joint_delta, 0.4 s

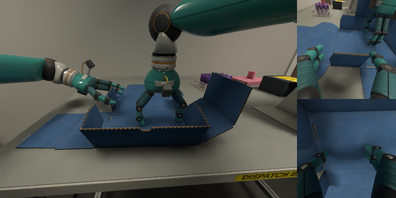R joints 88 33 -79 84 85 -80 -25, 483 -34 868, 0 1 -100, -6 100 1, 90, tips 0 -54 145, 12 53 146, -12 52 146. L joints 66 39 -51 42 137 -74 -3, 590 117 898, 0 -92 -40, -100 -3 5, 115, tips 0 67 146, 12 -65 147, -12 -65 147. Torso joints 478. Base. Head 0 25. Camera 198 0 1065, 91 0 -42, 0 -100 0

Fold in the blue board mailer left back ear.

R494491490489492504500485t500510501i500494501m500498501 L469537507595495539530501t500499500i500500500m500500500 T499 E500500
